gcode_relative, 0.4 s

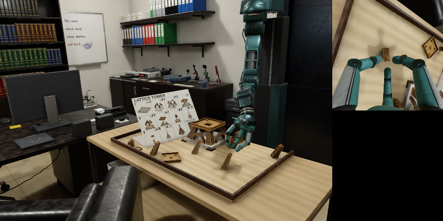R 597 209 117, 45 -20 -87, -19 -97 13, 29, tips 0 -25 152, 19 11 151, -18 11 151. Base. Camera 1535 806 594, -64 -72 -26, -74 68 -4

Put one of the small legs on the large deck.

G91 G1 X1.6 Y-0.2 Z-3.6 A0.0 B0.0 C0.5 S36.1
